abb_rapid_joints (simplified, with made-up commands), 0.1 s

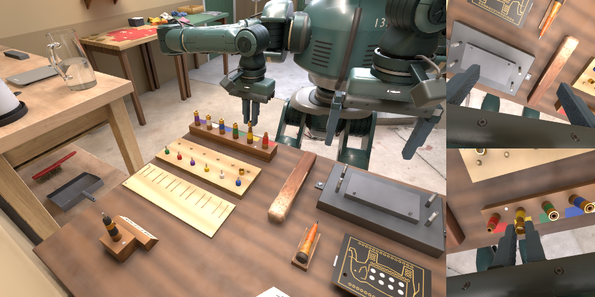R joints 91 62 -82 136 -83 96 86, 313 -213 106, 0 0 -100, -21 -98 0, 13. L joints 106 18 -88 82 -76 98 -114, 479 42 200, 0 0 -100, 0 -100 0, 110. Torso joints 309. Base. Camera 870 -54 455, -72 -32 -61, -37 93 -5
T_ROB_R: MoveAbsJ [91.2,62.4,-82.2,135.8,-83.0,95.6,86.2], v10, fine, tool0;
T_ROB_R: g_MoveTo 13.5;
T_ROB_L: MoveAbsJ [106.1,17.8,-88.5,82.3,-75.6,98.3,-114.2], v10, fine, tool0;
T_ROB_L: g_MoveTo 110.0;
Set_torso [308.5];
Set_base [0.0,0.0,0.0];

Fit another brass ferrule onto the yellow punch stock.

T_ROB_R: MoveAbsJ [90.3,62.4,-82.7,135.8,-84.2,95.0,86.0], v40, fine, tool0;
T_ROB_R: g_MoveTo 0.0;
